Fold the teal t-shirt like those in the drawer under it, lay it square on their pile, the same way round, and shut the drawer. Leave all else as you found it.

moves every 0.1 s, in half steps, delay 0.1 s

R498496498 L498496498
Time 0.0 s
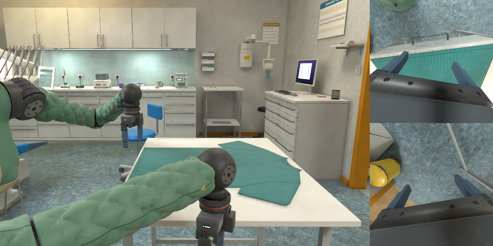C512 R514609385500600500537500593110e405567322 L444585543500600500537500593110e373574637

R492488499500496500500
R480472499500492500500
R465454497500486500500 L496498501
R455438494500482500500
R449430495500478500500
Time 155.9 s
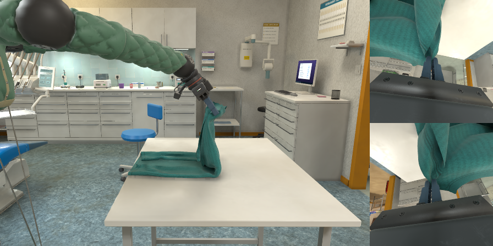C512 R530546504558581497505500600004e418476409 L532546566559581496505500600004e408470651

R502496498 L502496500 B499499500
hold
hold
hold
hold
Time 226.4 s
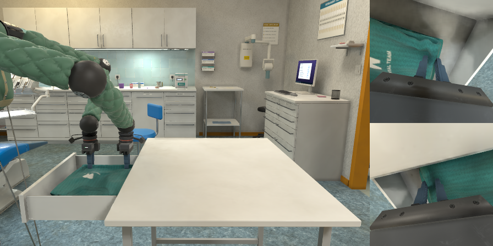C512 R429626576500600495499495400020e420510468 L384626578499600495501505600020e370503685

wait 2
R498484498 L498484498
R496468501500500500503 L498468498502502500503
R496452501502500500500e508476501 L500452500e501472508
R498440498502500500504 L500440498502500500504e501464510
R499432494 L497434494
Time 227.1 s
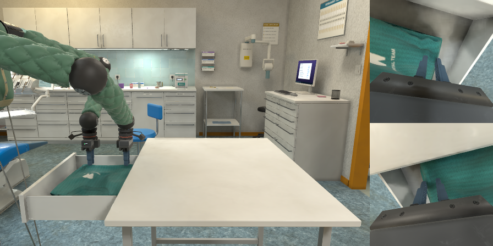C512 R429619577500600496499496400024e422504466 L384618578500600496501504600024e370497687

R499434490502500500500 L497436490502500500500
R496438484 L498438484
R497438480502500500503 L497438480502500500503e512476496
R499438478 L497440478e517474492
R497438476502500500500 L497440474502500500500
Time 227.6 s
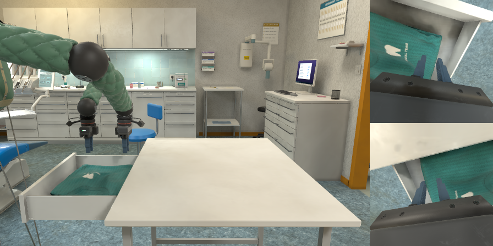C512 R429602573500600498499498400027e425494458 L384601575500600497501503600027e371491687

R497438476 L497438474502500500500
R497440474502500500500e504468473 L497438476504502499500
R497438476e503468475 L497440476
R497440476502502502503e502470473 L497442476502500500503
R498452482e502480482 L497452480
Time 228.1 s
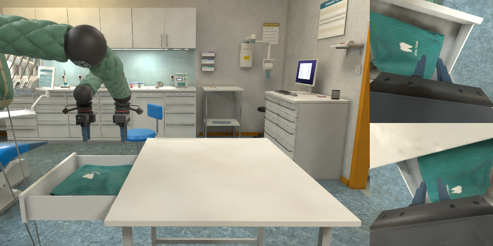C512 R428585567501600499499499400027e426483449 L384585568500600499502501600027e376485685

R498464486 L498464484
R499478492 L499480490
hold
hold
L498498500
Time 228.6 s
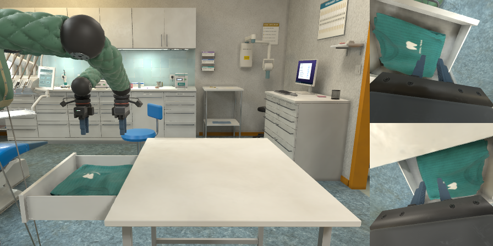C512 R429579565500600500498500400030e426481446 L384579566500600500502500600030e377483684

hold
hold
hold
hold
R496492486500504500500 L487508490502500500497
R496486470500510498504 L473520481502500500494
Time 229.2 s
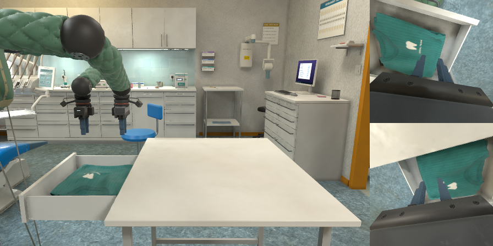C512 R428579565500600500498500400030e426481445 L384580566500600500502500600030e378484683

R496478452502518498500 L460532473e523530477
R496474440502524500503 L451540466500500500490e528536470
R495472436500526500500 L445544463
R495472436500526500503 L443546465500500500486
R493470436500524500500 L445544467
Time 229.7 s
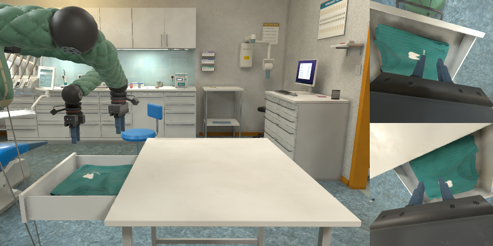C512 R428574551501600500479501402040e424477429 L372590558500600501502499600016e385496674

R493472434500526502500e486486437 L445542469500500500496
R493474432500528502500e484484440 L450536472500500498500
R491474431500530500504 L454528476499500496497
R488472429500532500500 L457522480499500496500e509536475
R488472429500534500503 L457520482499500494500e507534475
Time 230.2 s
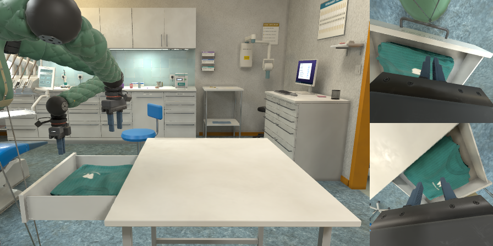C512 R426567532501600501454501411044e419472410 L359601551502600500502500600008e389511665

R488474429500534500500 L459518483501500494500
R488474427498532500500 L460518485501500494492
R488474429498532502500 L462520485499500494500
R488474429500534500505e467490436 L466522486499500494500
R489478431498532500500e465490438 L474522489501500494500
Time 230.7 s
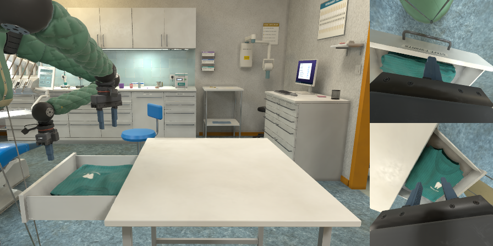C512 R424560513501600500428501431052e410468391 L348607546507600500502500600000e389523658

R489480435498532500500e469490448 L481524492501500494500e502524484
R490482437496532499500 L489528495499500494500e499516490
R490476437494532497504 L498526498499500492500
R488484437494532499500 L498532500499500492500
R488482441496532499503 L500528500501500492500
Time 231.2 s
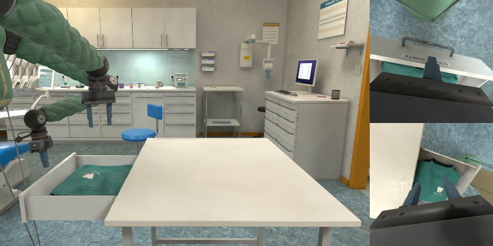C512 R421555495502600497410500456056e401464376 L345614545514599500501499600000e387530655

R488482439496532499500 L500528500501500492500
R490482443496530499500e469490462 L500528500499500492500e482518504
R492484453496526499500 L500524500499500494500e481518509
R492488469496518499500 L498514500499500496500
R496494482496510499500 L498506502
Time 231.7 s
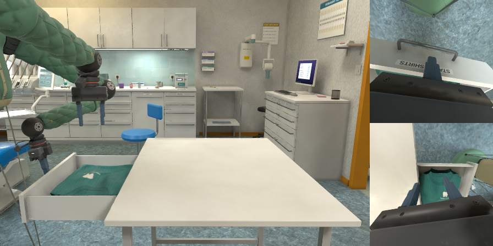C512 R419551481502600493402501481059e392462366 L346622545520598500501499600000e383536655

hold
L500500500
hold
hold
hold
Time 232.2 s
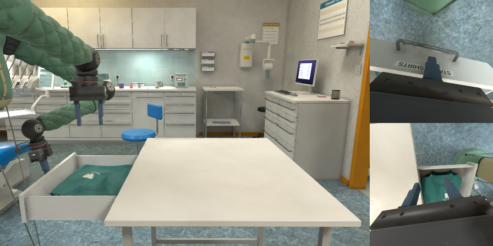C512 R419551479502600491401501484059e392462366 L346623545520598500501499600000e383536655

R496498503 L496498503
hold
hold
hold
R499506508500494500500 L498492498
R502518516500486500500 L498482498500500502510
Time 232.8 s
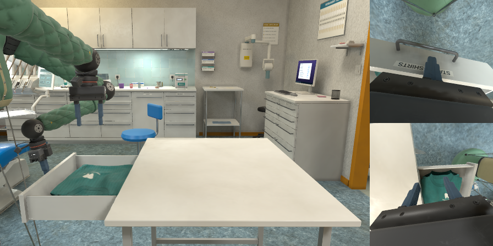C512 R419552480502600491402501482059e392462366 L346622545520598500501499600000e383536655

R507530521498476500500 L497474496501502504507
R512538527496470499503 L497468496499502506508e514476500
R512542529496468499500 L495464495499500506500e516476500
R512542531498468498500 L497464494501500506503
R510544531498468498500 L497466492501500508500
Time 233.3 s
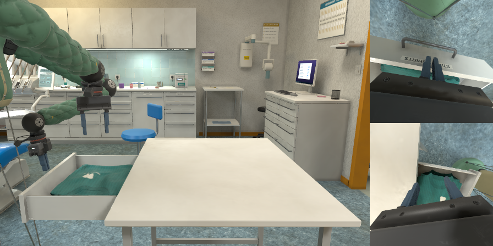C512 R422562487505599490410500457062e400467375 L345614544515599500502500600008e386532655

R510544531498468498500e532518544 L499468490499500508506
R512546533498468498500 L504474487
R512544533497468496503 L510482483501500504508
R512544533497468496500 L511490480501500504500
R512542533497468496500 L515494478501500504508e522488481
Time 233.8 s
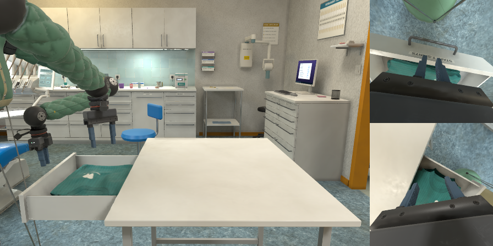C512 R426575496510599489427500432065e408472386 L347608540510600500502500600022e389529653

R512546533497470494500 L519496473e524490481
R513548535499468494500 L520496471500500502508e521492479
R515548538499468496500 L520496471500500502500e521490479
R513548539497468496503 L522498471500500502508
R513548537497468494500 L520500471501500504500
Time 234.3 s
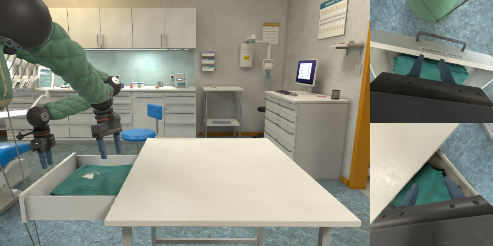C512 R431589506516598491451500413068e414478399 L354608533507600500502500600046e395528646

R513546537499468494500 L518498471499500504508
R513544535499468496500 L521498473
R513546535499468496500e516522544 L519502475500500502506
R512544531497470496500e516518544 L517506476
R511544525497474496503e511524537 L515512478500500502504
